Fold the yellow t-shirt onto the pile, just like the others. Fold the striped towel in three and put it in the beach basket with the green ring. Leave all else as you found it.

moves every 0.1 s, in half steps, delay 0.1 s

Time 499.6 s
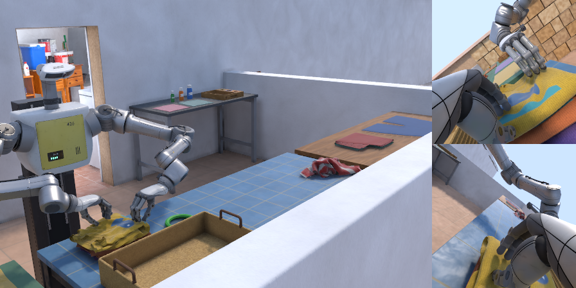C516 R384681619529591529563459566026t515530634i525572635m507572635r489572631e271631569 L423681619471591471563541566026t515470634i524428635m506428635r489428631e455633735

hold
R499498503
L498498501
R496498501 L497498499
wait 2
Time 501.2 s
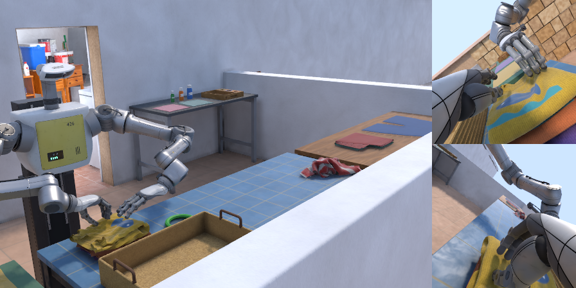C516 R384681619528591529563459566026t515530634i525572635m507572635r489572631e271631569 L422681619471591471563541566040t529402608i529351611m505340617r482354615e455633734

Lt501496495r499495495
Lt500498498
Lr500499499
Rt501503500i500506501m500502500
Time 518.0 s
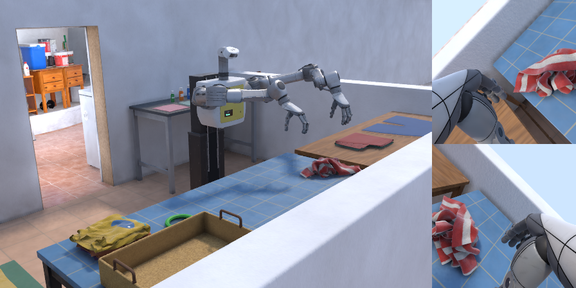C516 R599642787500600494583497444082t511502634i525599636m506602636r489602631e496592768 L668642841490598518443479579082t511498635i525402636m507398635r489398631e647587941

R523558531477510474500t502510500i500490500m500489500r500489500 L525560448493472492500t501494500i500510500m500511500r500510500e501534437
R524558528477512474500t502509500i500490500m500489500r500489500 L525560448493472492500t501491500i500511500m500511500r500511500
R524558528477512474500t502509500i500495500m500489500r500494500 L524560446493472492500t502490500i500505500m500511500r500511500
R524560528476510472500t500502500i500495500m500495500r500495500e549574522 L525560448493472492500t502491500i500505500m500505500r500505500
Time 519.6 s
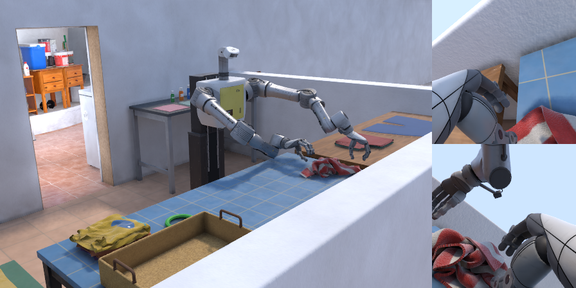C516 R621683805548561437538421452044t514520634i525581636m506580635r489581631e528643790 L688685802500600500403500525042t514479634i525420636m506421635r489420631e634618893

hold
hold
hold
R498496501
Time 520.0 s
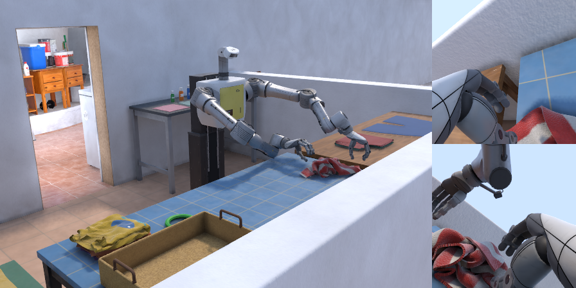C516 R621683805548562438538421451044t514520634i525581636m506580635r489581631e528643790 L687685802501600500403500524042t514479634i525420636m506421635r489420631e633619893

hold
hold
hold
R503502495 L497506503
R506506487499500498500 L497516503
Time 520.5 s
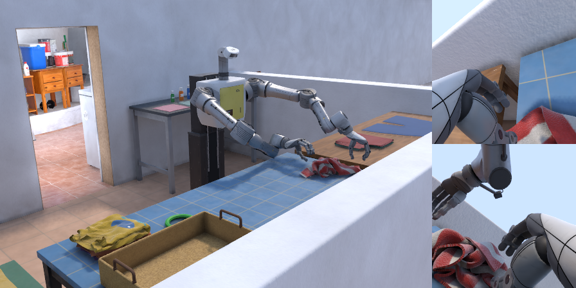C516 R621683805548562438538421451044t514520634i525581636m506580635r489581631e528643790 L688685802501600500403500524042t514479634i525420636m506421635r489420631e633619893

R510508484 L497522503
R510508486 L497522505
R508508487 L497520505498500501500
R508506487 L497518503
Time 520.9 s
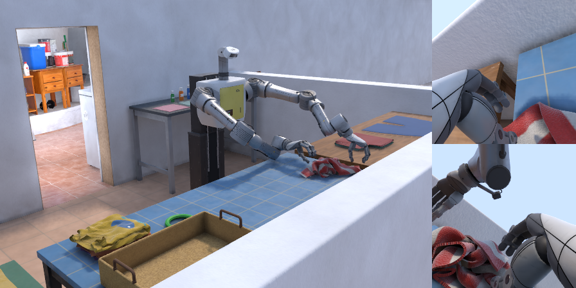C516 R623684802548561437538421452044t514520634i525581636m506580635r489581631e528644790 L687690802500600500403500524042t514479634i525420636m506421635r489420631e633621893

R510502486 L497518503
R512500484e504492499 L497518503
R512500484e504490499 L496518501
R513498481e504494501 L496516501
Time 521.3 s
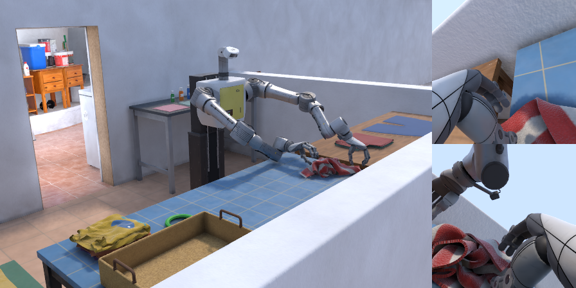C516 R625686799548561437538421452044t514520634i525581636m506580635r489581631e528644790 L688694802500600499403500524042t514479634i525420636m506421635r489420631e632624893

R513498481e502496499 L498516501
R512498484e502496499 L499514503500500500500
L497508503
hold
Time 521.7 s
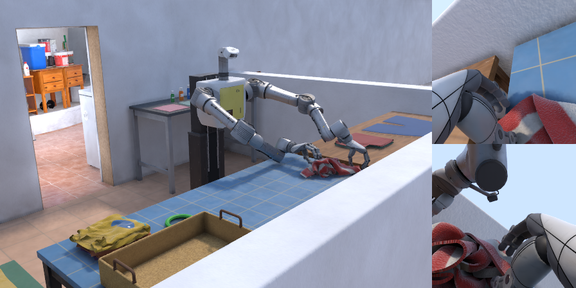C516 R629686794548561437538421452044t514520634i525581636m506580635r489581631e529642790 L688698802500600500403500524042t514479634i525420636m506421635r489420631e631627891

R498498501
hold
Rt500502500i500497500m500499500r500498500 Lt500498500i500502500m500502500r500501500
Rt501505500i500494500m500495500r500495500 Lt501494500i500506500m500505500r500504500
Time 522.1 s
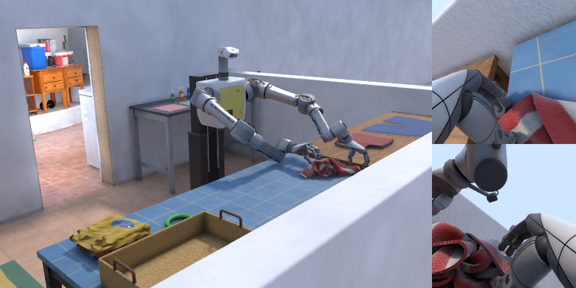C516 R629686794548561438538421452044t514520634i525581636m506580635r489581631e529642790 L687699802500600500403500524042t514478634i525420636m506421635r489420631e631627891

Ri500494500 L494500502m500505500r500504500
Rt501505500i500494500m500495500r500495500 Lt501494500i500506500m500505500r500504500
Rt501504500i500494500m500495500r500495500 L495500504t501495500i500506500m500505500r500504500
Rt501504500i500494500r500495500 L495500504t501495500i500506500m500505500r500504500
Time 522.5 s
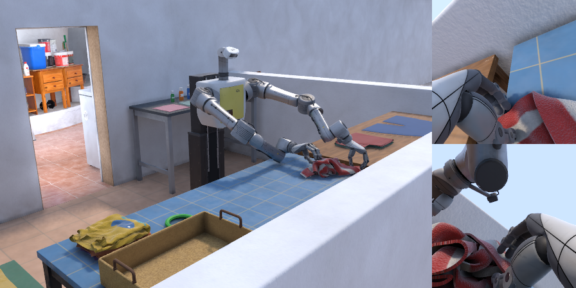C516 R629686794548561437538421452032t514526634i525573636m506575635r489575631e529642790 L687699802500600500403500524030t515473634i525427636m506427635r489424631e631627891

Rt501504500i500494500m500495500r500495500 Lt501495500i500506500m500505500r500504500
Rt501504500i500494500m500495500r500495500 L495500504t501495500i500506500m500505500r500504500
Rt501504500i500494500m500495500r500495500 Lt501495500i500506500m500505500r500504500
Rt501504500i500493499m500495500r500495500 L497500503t501494500i500506500m500505500r500504500
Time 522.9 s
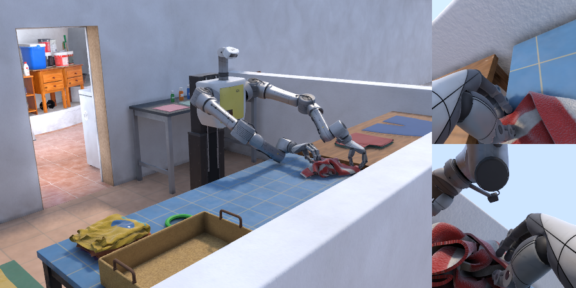C516 R629686794548561437538421452021t515530634i525566636m506569635r489569631e529642790 L686699802500600500403500524019t515468635i525434636m506433636r489429631e632627892

Rt501504500i500493499m500495500r500495500 L496500501t501494500i500507500m500505500r500504500
Rt501505500i500494500m500495500r500495500 L494500502t501493500i500507500m500505500r500504500
Rt501505500i500495500m500495500r500495500 Lt501493499i500508499m500506499r500504500
Rt501505500i500495500m500495500r500495500 L495500504t501493499i500508498m500506499r500504500
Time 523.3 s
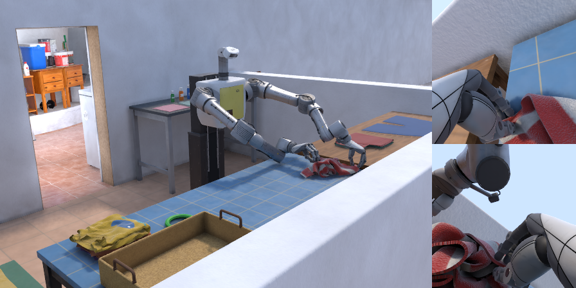C516 R629686794548561437538421452009t516535634i525558636m506563635r489563631e529642790 L686698802500600500403500524007t516463635i525441637m506439636r489434631e632627892

Rt501505500i500494499m500495500r500495500 Lt501493499i500507498m500505500r500504500
Rt501505500i500495499m500495500r500495500 L495500504m500505500r500504500
Rt501506500m500494500r500495500 Lt500498500m500506500r500504500
Rt501507499m500494499r500495500 L494502502t501490497i498505498m500504498r500506500e493498492
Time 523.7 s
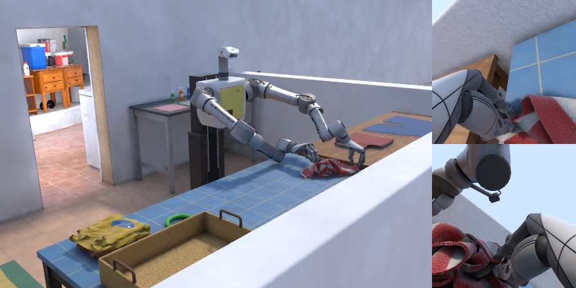C516 R629686794548561437538421452002t516538635i526554636m506558636r489557631e529642790 L685698803500600500403500524001t516461635i526446636m507442637r489439631e632627893

Rt501504499i499498500m500498499r500495500 L494502502t503475490i496512495m499508495r500508500
Rt502519493i497490496m500494496r500497500 Lt505462482i494519491m499511493r500507500
Rt504532486i495483492m500490494 Lt506459479i493521490m499513493
Rt506542479i493478489m499487493 Lt505460479
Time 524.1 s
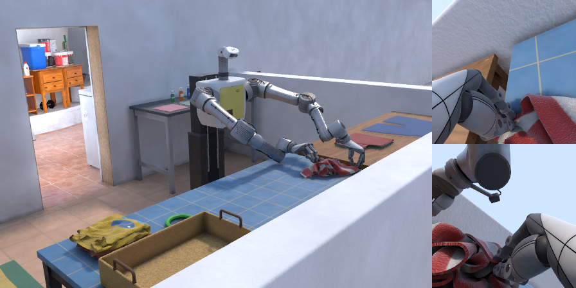C516 R629686794548561437538421452000t517539635i525552635m506556636r489551632e529642790 L685699803500600500403500524000t517460635i525447635m507443636r489448631e632625893

Rt506541479 Lt505460479i494521489
Rt505541479 Lt505460479m498514493
Rt505540480 Lt505460479
R497486499504498501500t505539480 L494490502500502500500t505460480
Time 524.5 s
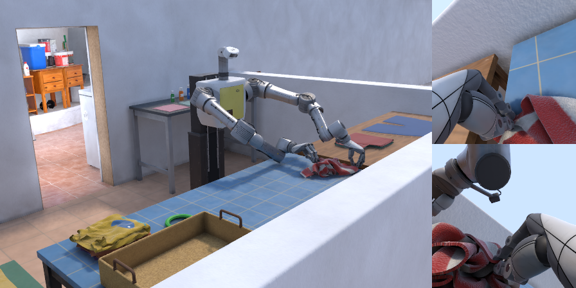C516 R629686794548561437538421452000t517541635i525552635m505554635r489551631e529642790 L685699803500600500403500524000t517459635i525447635m505443636r489449631e632625893

R494468494511498507500t505540480 L492474502500508500500t505461480i494522489
R491454490514498510500t505540480 L492460502500512500500t505461480
R489450493514496512500t505540480e484456471 L491452505500512500500t505462480
R489450493514496512500t505539480e483456472 L490454503502512499500t505462480
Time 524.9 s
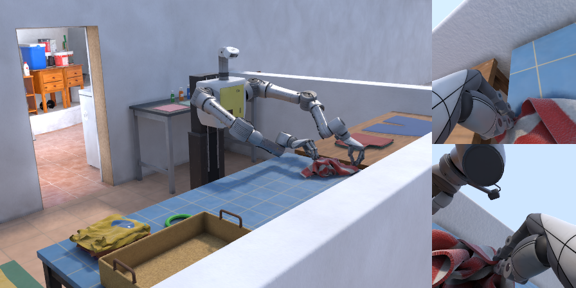C516 R628680793546568443542427446000t517541635i526552635m505554635r489551631e527638786 L684693803500600500405500530000t517457634i525445636m503445635r489449631e635623895

R489450491514496512500t505539480e483456474 L492456502502514499500t505462480
R491462492511498509500t505539480m501489494e488464481 L492466502500510500500t505462480
Rt505539480e496484493 L495480504t505462480
Rt505539480 Lt505462480
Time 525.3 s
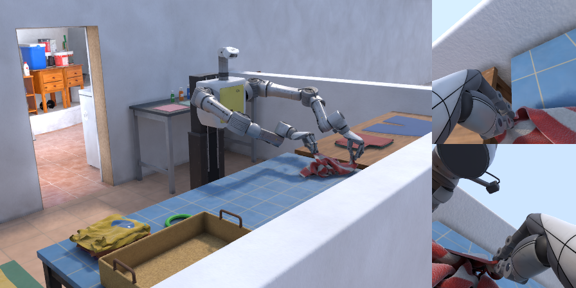C516 R626671792542576451549436441000t517541635i526552635m506554635r489551631e523628781 L683685803500600500407500537000t517457634i525445636m503445635r489449631e637617899

R498498501500500500500t505539480m499488494 Lt505462480
Rt505539480 L498500501t505462480
Rt505539480 Lt505462480
R498498501t505540480 Lt505462480
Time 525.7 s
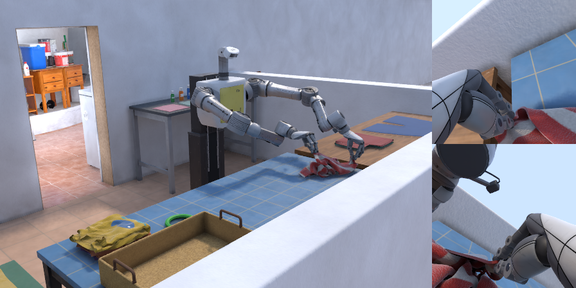C516 R626671792542577451549436441000t517541635i526552635m507555636r489551631e523628780 L683685803500600500407500537000t517457634i525445636m503445635r489449631e638617899

Rt505540480 Lt505462480
R497494497t505540480 L497490503500502500500t505462480
R488474483503498503500t505540480 L487466504499508496500t505462480
R481452466506496506500t505540480 L478440505495512491500t505462480
R476442459506494506500t505540480e458452467 L472426505494512489500t505462480
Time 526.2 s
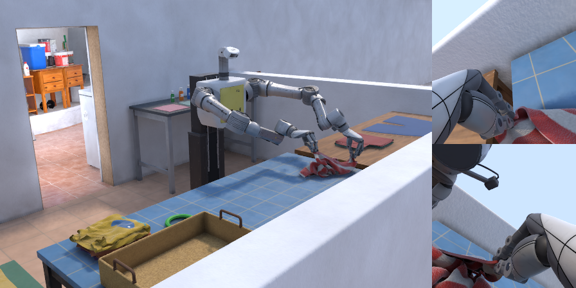C516 R625668789541578453551437441000t517542635i526553635m507555636r489551631e521627779 L682681803502600499409502541000t517457634i525445636m503445635r489449631e639615901

R476442457506494506500t505540479m498487493e459446469 L472426505495512491500t505462480
R478444457506494506500t505540479e460450473 L474428504495514491500t505462480e511462522
R478444457508494506500t505540479e457452476 L477430506495514491500t505462480e509462527
R478442459508494506500t505540479 L475428506495514491500t505463480e508464525
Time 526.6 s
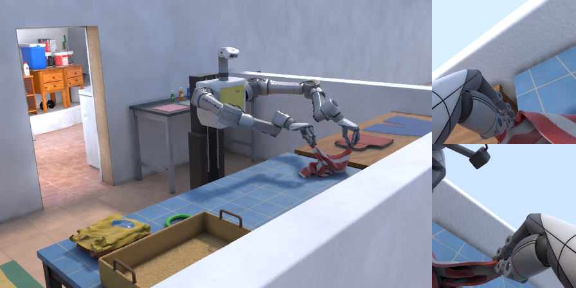C516 R620656780539582458556443440000t517542635i526553635m507555636r489551631e512616772 L677666804510599494414511549000t517457634i525445636m503445635r489449631e642607909

R476444459506494506500t505540479 L473428507495514491500t505463480e506470519
R478442459506496506500t505540479 L475428506495512491500t505463480e504468520
R479442461506496506500t505540479 L477430507496512493500t505463480
R484436470504498505500t505540479 L479426507496510493500t505463480
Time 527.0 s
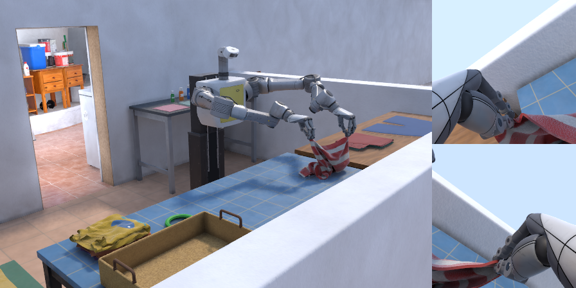C516 R616645771536586464561449439000t517542635i526553635m507555636r489551631e502604768 L672650805516598489420519556000t517457634i525445636m503445635r489449631e644599915

R488430477503500503500t505540479 L480422509494508494500t505463480
R492428482503500503500t505540479 L482422510493506492500t505463480
R490428482t505540479e486454502 L482422510493506492500t505463480e499466515
R490428482503500503500t505540479 L482422510494506494500t505463480e496460514
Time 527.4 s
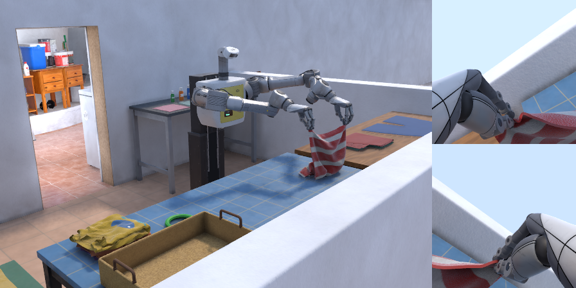C516 R614631766534588467563452439000t517542635i526553635m507555636r489551631e496595767 L668634806521596484424527560000t517457634i525445636m503445635r489449631e645592920

R490426482t505540479 L482422510494506494500t505463480
R491426484503500501500t505540479 L482422510493506492500t505463480
R492428482501500504500t505540479 L484422509493506492500t505463480
R492428482501500504500t505540479 L482422508494508494500t505463481
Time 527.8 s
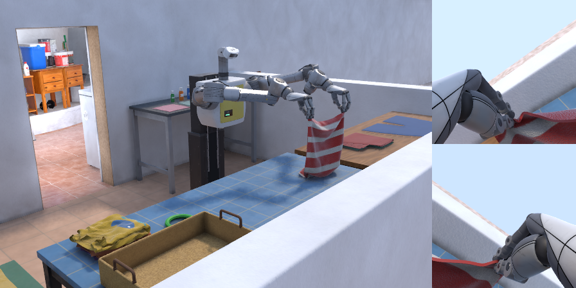C516 R612616762533589469564455438000t517542635i526553635m507555636r489551631e492586768 L665618808526594478429534561000t517457634i525445636m503445635r489449631e644584924

R490428482503500503500t505540479e493460511 L482420508496508493500t505463481e493466511
R490428482t505540479e495458510 L482420510495506491500t505463481e491466511
R491434484503500501500t505540479 L482428510494504494500t505463480e492472509
R493458492t505540479 L490458508t505463480
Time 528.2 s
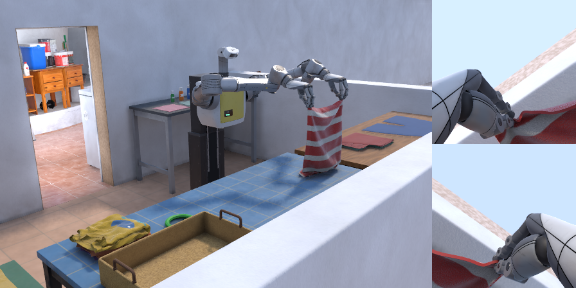C516 R610601757531590470565457437000t517542635i526553635m507555636r489551631e490577770 L662601809530591472434541563000t517456634i525445636m503445636r489449631e643577928

Rt505540479 L497486503499502498500t505463480i494524488
R500498500t505540479 Lt505463480
Rt505540479 Lt505463480
Rt505540479 Lt505463480
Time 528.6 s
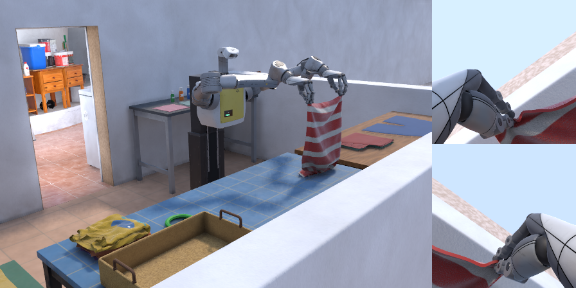C516 R610598756530591471565458437000t517542635i526553635m507555636r489551631e489574771 L661598809530591471435542564000t517456634i525445636m503445636r489449631e642575929

Rt505540479 Lt505463480
Rt505540479 L495496504t505463480
R497498503t505540479 L497496505t505463480
R497498503t505540479 Lt505463480
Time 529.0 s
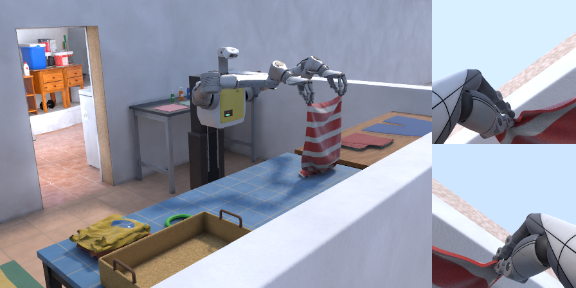C516 R610597757531591471565458437000t517542635i526553635m507555636r489551631e489574771 L661598810530591471435542564000t517456634i525445636m503445636r489449631e642575929

Rt505540479 Lt505463480
Rt505540479 Lt505463480
Rt505540479 Lt505463480
Rt505540479 Lt505463480
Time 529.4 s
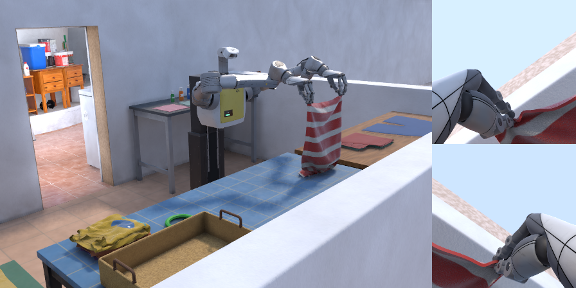C516 R610597757531591471565458437000t517542635i526553635m507555636r489551631e489574771 L661598810530591471435542564000t517456634i525445636m503445636r489449631e642575930

Rt505540479 Lt505463480
R499492503t505540479e506496500 L496494501t505463480e500498494
R499484503t505540479e506488500 L496484501t505463480e500490494
R497474503t505540479e506478500 L499474503t505463480e500480494
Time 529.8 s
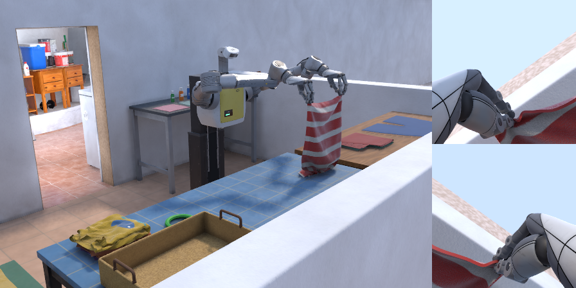C516 R610597757531591471565458437000t517542635i526553635m507555636r489551631e489574771 L661597810530591471435542564000t517456634i525445636m503445636r489449631e642575929

R497464503t505540479e506470500 L499464503t505463480e501470496
R497454503t505540479e506462500 L499454503t505463480e500462494
R499446503t505540479e509458501 L497446503t505463480e500458494
R498446501t505540479e507456502 L497446503t505463480e498456494
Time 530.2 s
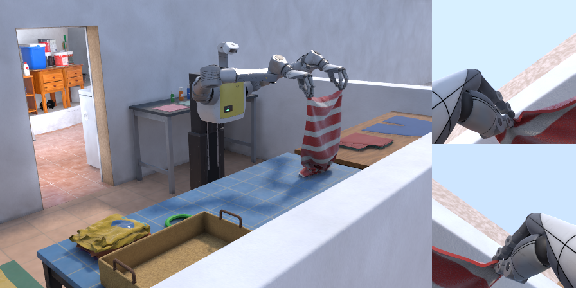C516 R610588757531591471565458437000t517542635i526553635m507555636r489551631e489567771 L661589810530591471435542564000t517456634i525445636m503445636r489449631e642568929

R498456501t505540479e506460500 L498454501t505463480e500460494
R496458501t505540479e506462500 L498456501t505463480e500460494
R499456503t505540479e506462500 L498454501t505463480e500460494
R497456503t505540479e506462500 L497456503t505463480e501462496
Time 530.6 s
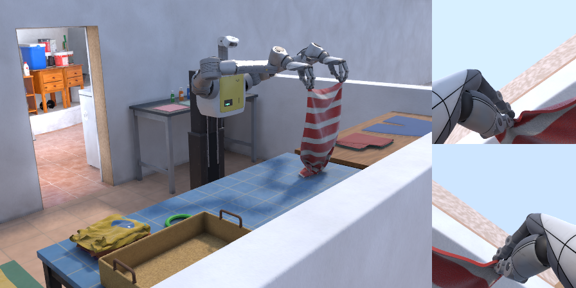C516 R610580757531591471565458437000t517542635i526553635m507555636r489551631e489557771 L661580810530591471435542564000t517456634i525445636m503445636r489449631e642558929

R497456503t505540479e506462500 L497458503t505463480e501462496
R496458501t505540479e506462500 L499458503t505463480e501464496
R498456501t505540479e509462501 L499456503t505463480e500462494
R499458503t505540479e508462499 L497458503t505463480e500464494
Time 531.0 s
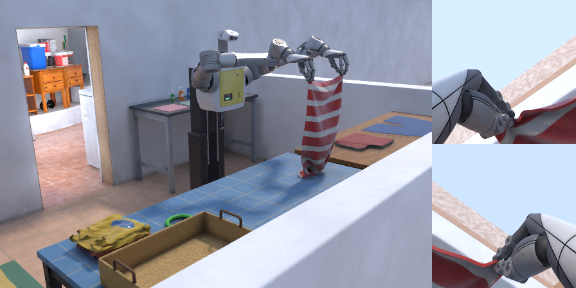C516 R609570757531591471565458437000t517542635i526553635m507555636r489551631e489548771 L661570810530591471435542564000t517456634i525445636m503445636r489449631e642549929

R499458503t505540479e508460499 L497456503t505463480e500462494
R497456503t505540479e506460500 L499456503t505463480e500460494
R497454503t505540479e506462500 L499456503t505463480e500460494
R497456503t505540479e508462499 L496456501t505463480e500462494
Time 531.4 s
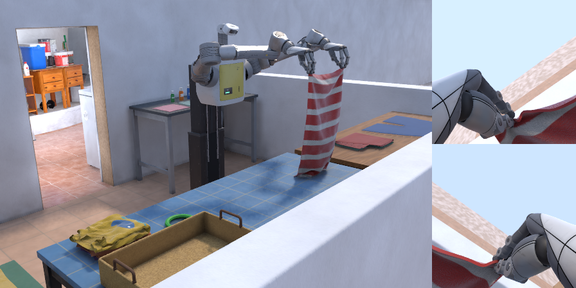C516 R610560757531591471565458437000t517542635i526553635m507555636r489551631e489539771 L661561810530591471435542564000t517456634i525445636m503445636r489449631e642540929

R498458501t505540479e508460499 L496454501t505463480e500462494
R498456501t505540479e506460500 L497456503t505463480e500460494
R497454503t505540479e506460500 L499456503t505463480e500460494
R497454503t505540479e506460500 L499454503t505463480e500460494
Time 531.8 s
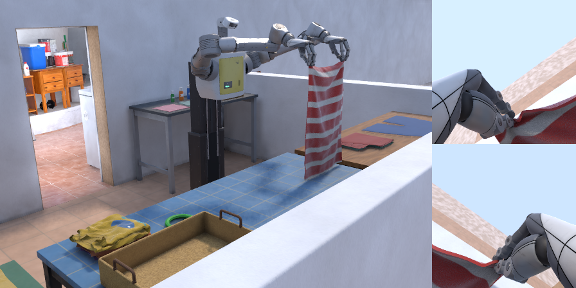C516 R610551757531591471565458437000t517542635i526553635m507555636r489551631e489530771 L661552810530591471435542564000t517456634i525445636m503445636r489449631e642531929

R497456503t505540479e508460499 L497456503t505463480e500460494
R499464503t505540479e508464499 L497464503t505463480e503464495
R499476503t505540479e508474499 L497474503t505463480e502474493
R498486501t505540479 L498486501t505463480e500486494
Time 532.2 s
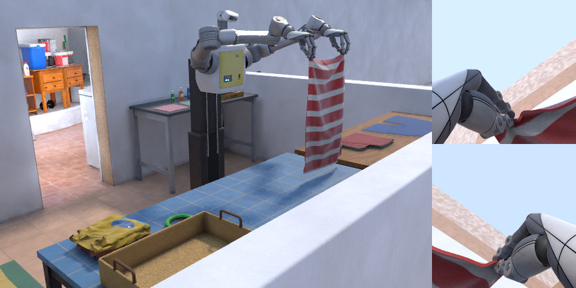C516 R610543757531591471565458437000t517542635i526553635m507555636r489551631e489521771 L661544810530591471435542564000t517456634i525445636m503445636r489449631e642522930

Rt505540479 Lt505463480e500498494
Rt505540479 Lt505463480
R497496503t505540479 Lt505463480
Rt505540479 Lt505463480
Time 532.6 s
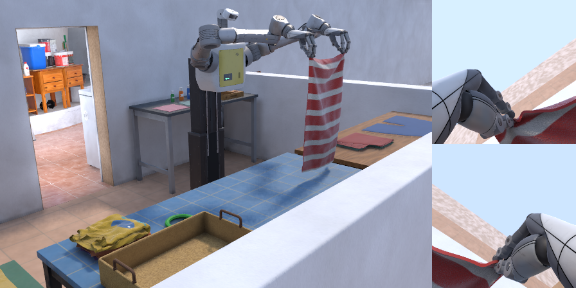C516 R610543756530591471565458437000t517542635i526553635m507555636r489551631e489519771 L661543810530591471435542564000t517456634i525445636m503445636r489449631e643520929

Rt505540479 Lt505463480
Rt505540479 Lt505463480
Rt505540479 Lt505463480
Rt505540479 Lt505463480
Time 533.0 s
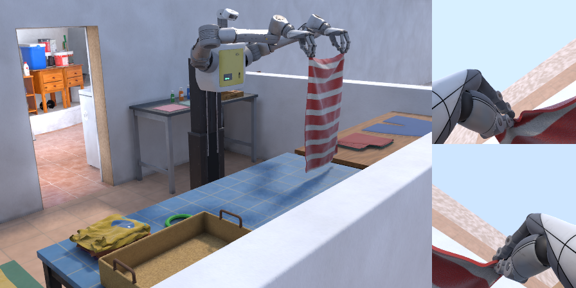C516 R609542757531591471565458437000t517542635i526553635m507555636r489551631e489519771 L661543810530591471435542564000t517456634i525445636m503445636r489449631e643520929

Rt505540479 Lt505463480
Rt505540479 Lt505463480
Rt505540479 Lt505463480
Rt505540479 Lt505463480
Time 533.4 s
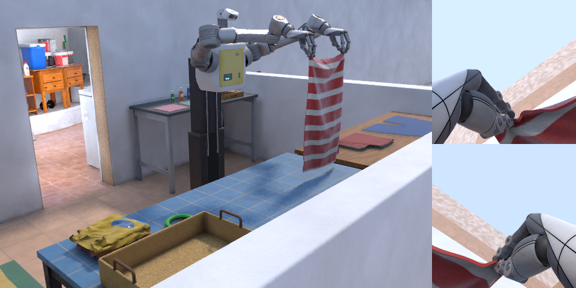C516 R610543757531591471565458437000t517542635i526553635m507555636r489551631e489519771 L661543810530591471435542564000t517456634i525445636m503445636r489449631e643520929

Rt505540479 Lt505463480
Rt505540479 Lt505463480
Rt505540479 Lt505463480
Rt505540479 Lt505463480
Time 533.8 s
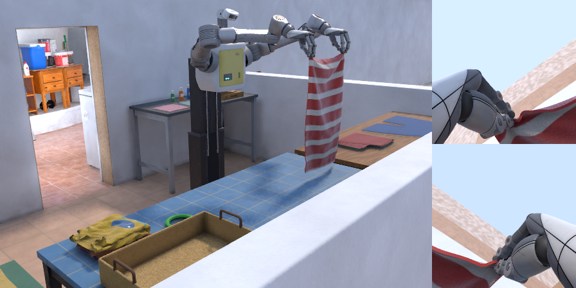C516 R610542757531591471565458437000t517542635i526553635m507555636r489551631e489519771 L661543810530591471435542564000t517456634i525445636m503445636r489449631e643520929

Rt505540479 Lt505463480
Rt505540479 Lt505463480
Rt505540479 Lt505463480
Rt505540479 Lt505463480
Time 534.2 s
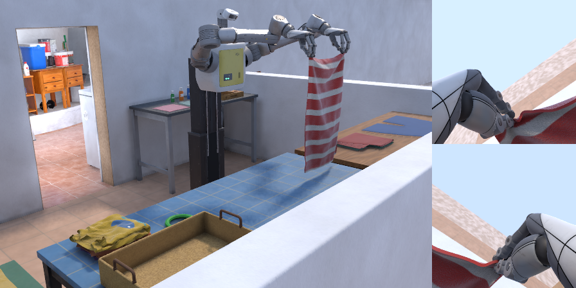C516 R610542757531591471565458437000t517542635i526553635m507555636r489551631e489519771 L661543810530591471435542564000t517456634i525445636m503445636r489449631e643520929

Rt505540479 Lt505463480
Rt505540479 Lt505463480
Rt505540479 Lt505463480
Rt505540479 Lt505463480
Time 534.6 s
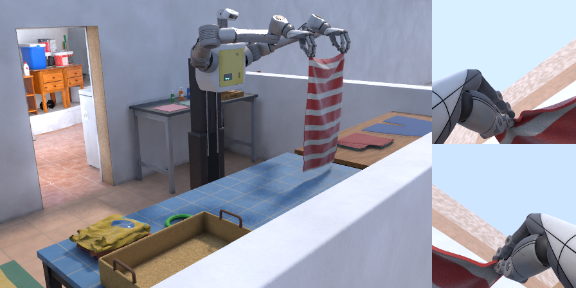C516 R610542757531591471565458437000t517542635i526553635m507555636r489551631e489519771 L661543810530591471435542564000t517456634i525445636m503445636r489449631e643520929

Rt505540479 Lt505463480
Rt505540479 Lt505463480
Rt505540479 Lt505463480
Rt505540479 Lt505463480
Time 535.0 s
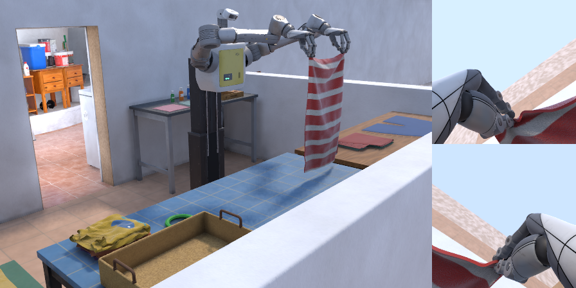C516 R610542757531591471565458437000t517542635i526553635m507555636r489551631e489519771 L661543810530591471435542564000t517456634i525445636m503445636r489449631e643520929

Rt505540479 Lt505463480
Rt505540479 Lt505463480
Rt505540479 Lt505463480
Rt505540479 Lt505463480
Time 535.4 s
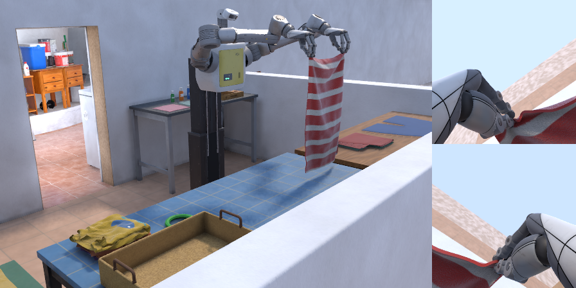C516 R610542757531591471565458437000t517542635i526553635m507555636r489551631e489519771 L661543810530591471435542564000t517456634i525445636m503445636r489449631e643520929

Rt505540479 Lt505463480
Rt505539479 Lt505463480
Rt505539479 Lt505463480
Rt505540479 Lt505463480
